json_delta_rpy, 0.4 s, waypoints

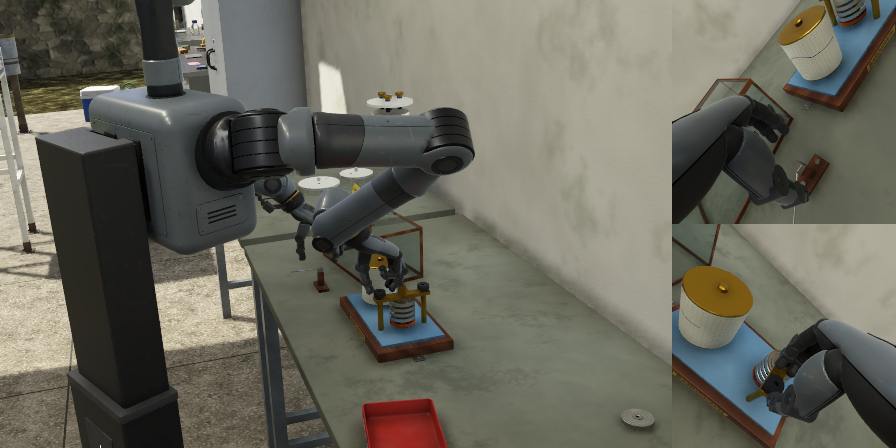R 449 -97 139, -1 1 -100, 95 -32 -1, 31, tips 17 23 123, 26 70 125, 6 70 125, -13 40 66. L 549 224 92, 0 -1 -100, -62 78 -1, 68, tips 17 -4 124, 27 -89 125, 6 -89 125, -16 -88 121. Base. Camera -629 -1216 837, 61 71 -34, 74 -67 -6

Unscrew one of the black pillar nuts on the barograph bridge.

{"right": {"position": {"x": -0.4, "y": 2.5, "z": -8.9}, "rotation": {"roll": -0.7, "pitch": -0.5, "yaw": -49.0}, "thumb": {"thumb_x": 0.0, "thumb_y": -0.5, "thumb_z": -0.2}, "index": {"index_x": 0.3, "index_y": 0.0, "index_z": 0.0}, "middle": {"middle_x": 0.0, "middle_y": 0.7, "middle_z": -0.1}, "ring": {"ring_x": 0.0, "ring_y": 0.0, "ring_z": 0.1}}, "left": {"position": {"x": 0.1, "y": 0.6, "z": -0.5}, "rotation": {"roll": -0.1, "pitch": 0.0, "yaw": 0.0}, "thumb": {"thumb_x": -0.1, "thumb_y": -0.1, "thumb_z": 0.0}, "index": {"index_x": 0.0, "index_y": -0.6, "index_z": 0.0}, "middle": {"middle_x": 0.0, "middle_y": -0.2, "middle_z": 0.0}, "ring": {"ring_x": 0.3, "ring_y": -0.2, "ring_z": 0.0}}}
